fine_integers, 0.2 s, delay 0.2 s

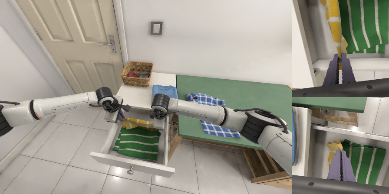R 477 -74 790, 23 -7 -97, -96 16 -24, 3. L 515 144 790, 24 -8 -97, -96 15 -25, 8. Base. Head 0 45. Camera 152 0 1340, 71 0 -71, 0 -100 0
47695,-7408,78965,-19341,22875,-3141,263,51502,14425,78952,-19333,22833,-3274,770,0,0,0,15,7868

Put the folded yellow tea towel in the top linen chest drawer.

43659,-6745,75874,-19600,23119,-2733,0,47509,15169,75786,-19482,23175,-2778,807,0,1,1,15,7856
